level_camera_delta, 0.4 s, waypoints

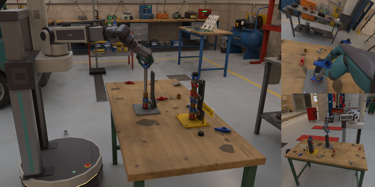R 30 350 1453, 7 94 32, 98 -1 -20, 24, tips 15 28 121, 24 65 122, 6 68 123, -8 29 64, -17 31 56. Base. Camera 637, 0 34 94, 100 0 0

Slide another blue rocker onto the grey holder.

R500589499521500496485t501519493i499492498m500488496r500500499l501499501 B500500500
